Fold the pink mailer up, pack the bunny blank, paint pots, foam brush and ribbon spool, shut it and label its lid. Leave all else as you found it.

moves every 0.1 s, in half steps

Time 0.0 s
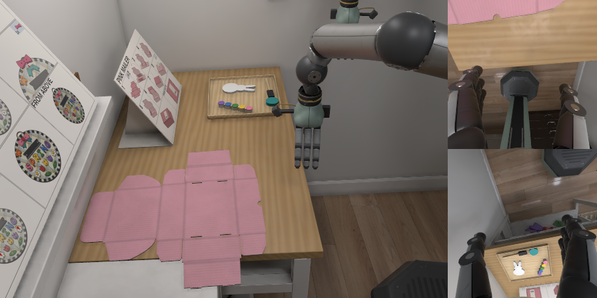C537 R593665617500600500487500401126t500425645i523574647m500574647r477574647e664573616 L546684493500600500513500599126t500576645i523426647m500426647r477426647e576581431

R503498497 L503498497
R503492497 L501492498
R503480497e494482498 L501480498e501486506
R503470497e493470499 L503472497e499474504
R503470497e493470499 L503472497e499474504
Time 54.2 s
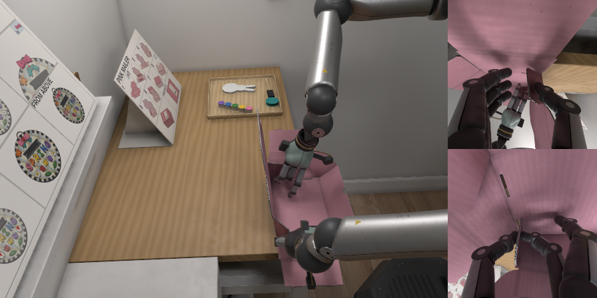C537 R531711497468592522487519403000t500487642i523562648m500501642r477521647e564604540 L535711434498567574400500497037t500528645i523474647m500474646r477474646e599621358

hold
hold
L497502503
Lt500498500
L497502503
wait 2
L503502505
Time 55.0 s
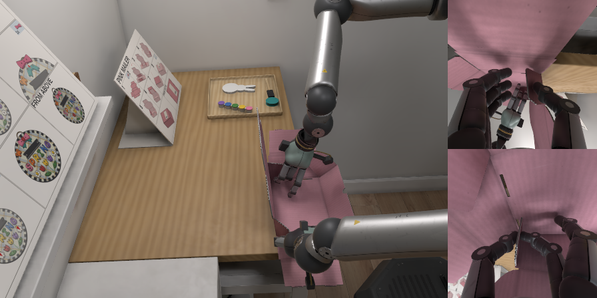C537 R531711497468592522487519403000t500487642i523562648m500501642r477521647e564604540 L534711434498567574400500497036t500527645i523474647m500474646r477474646e599621359

L518500520500498497500
L528496536499496494500
L526494547499492492500
L517494555501486486500
L504496558502480478500t500499500
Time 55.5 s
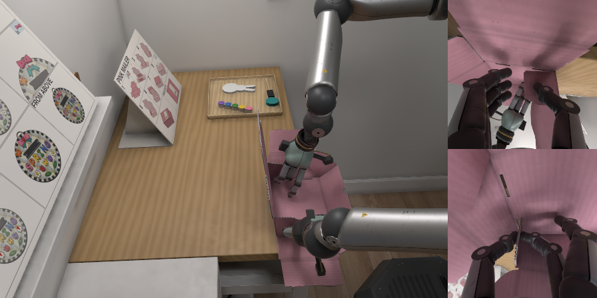C537 R531711497468592522487519403000t500487642i523562648m500501642r477521647e564604540 L540710443498567574401507491036t500528645i523474647m500474646r477474646e601623358

L498496550501482477500
L507498495499496494500e505492494
R500534510517502501500 L523504441498510512500e525478469
L524504411497514516500
R498532509520500501500 L521504408496514515500t500501500
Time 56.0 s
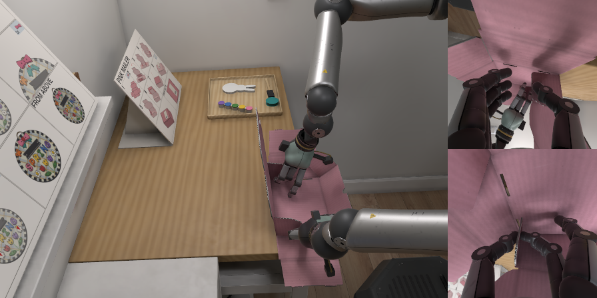C537 R531711497468592523487520403000t500487642i523561648m500501642r477521647e564604539 L544710438498568574401508489035t500527645i523474647m500474646r477474646e604621354

R495530509524498499500 L516502415494512511500
R495528509525496498500 L515500419492510509500
R495528509527494499500 L530506439492506506500
R495528509526494500500 L545508462492504504500
R497528510526496500500 L561510488
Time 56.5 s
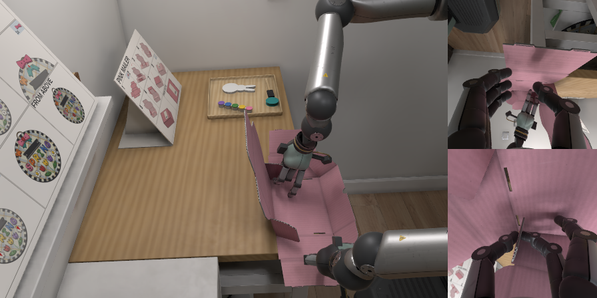C537 R530710496469591528494528404000t500486642i523561648m500502642r477521647e564603534 L552711418498572569400500497036t500528645i523474647m500474646r477474646e614616346

R495528512526496500500e509518427 L572514510494502501500
R495528512524496502500i500503499e510512425 L563514524
R495528512523496503500i500505498e510518428 L546510535498500499500
Ri500506498 L522506546498500499500
R500528513517500504500i500507499 L502502548
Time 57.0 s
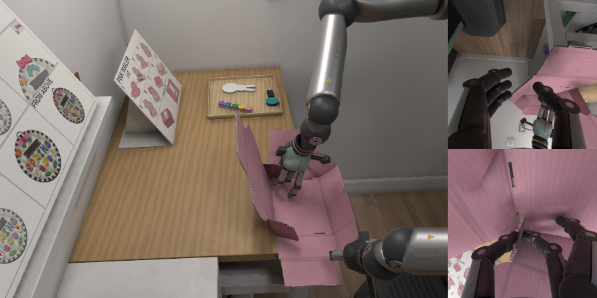C537 R529710496469589533499534406000t500486643i523563645m500502642r477521647e565601527 L566714425498574567400500497036t500528645i523474647m500474646r477474646e620616343

Ri500503501 L481498539503500500500
Ri500499503 L464498525506500499500
L456494518506500499500
L455486520504500501500
L460482529503504505500
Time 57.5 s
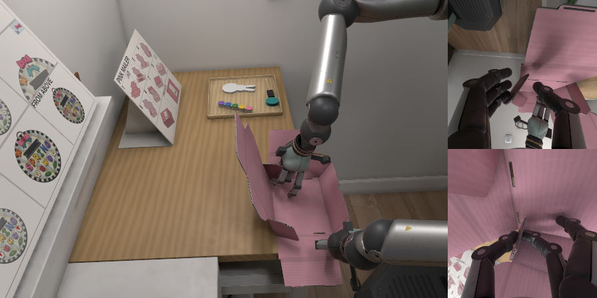C537 R529710495469589533499535406000t500486643i523563645m500502642r477521647e565601527 L559713432498572570400500497036t500528645i523474647m500474646r477472646e613619348

L470480543501508508500r500503501
L482484550500514513500
L491486555502518517500r500504500
L501492543500512513500
L508500512r500505499e498494499
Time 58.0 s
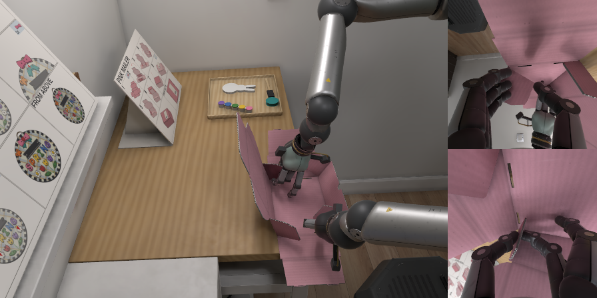C537 R528710496469589532500534406000t500486643i523562646m500502643r477521647e565601528 L553709442499571571401489509037t500529645i523474647m500474646r477473647e607619352

L518508476496490492500
L522510448494480482500
L524510437495476478500r500500499
L523510441496476476500r500498500
L512506466497484485500
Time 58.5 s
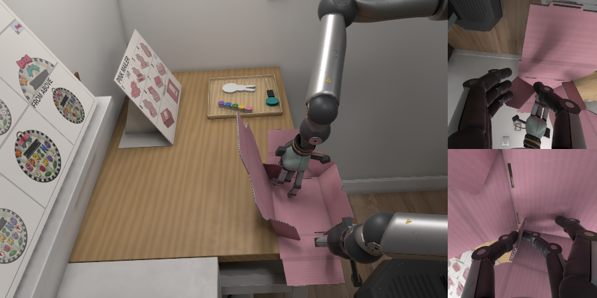C537 R529710496469589533500534406000t500486643i523562646m500502643r477521647e565601528 L559711430498574568400503493037t500528645i523474647m500474646r477477646e615617346

L503502490r500497501
hold
Lr500499500
Lt500490500i500489500m500490501r500490500
Lt500482500i500480502m500480502r500480502
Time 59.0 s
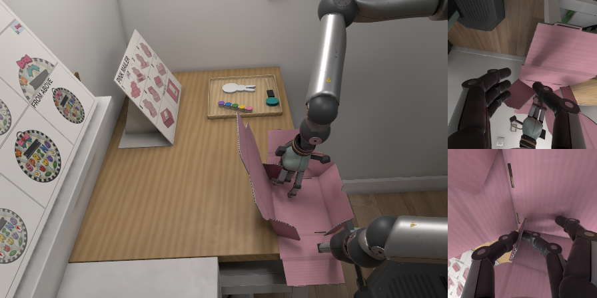C537 R529710496469589532500534406000t500486643i523562646m500502643r477521647e565601528 L559711429498574567401506491037t500527645i523472647m500472646r477473647e616617346

Lt500483500i500480501m500480501r500480501
Li500480500m500480500r500480500
Li500480498m500480498r500480498
Li500480497m500480497r500480497
Li500480496m500480496r500480496
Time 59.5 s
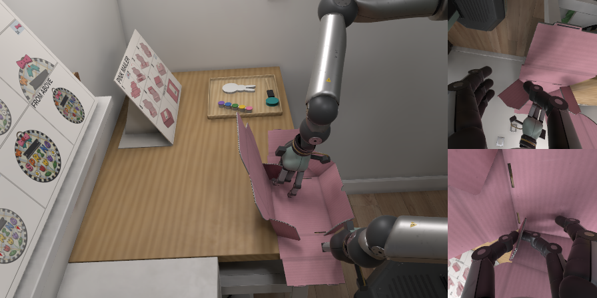C537 R529710496469589532500534406000t500486643i523562646m500502643r477521647e565601528 L559711429498574567401506491054t500510645i523438647m500438646r477439646e616617346

Li500482495m500483495r500482495
Li500485495m500486496r500486496
Li500488496m500490497r500489497
Li500491497m500492498r500492498
Li500493498m500493498r500493498
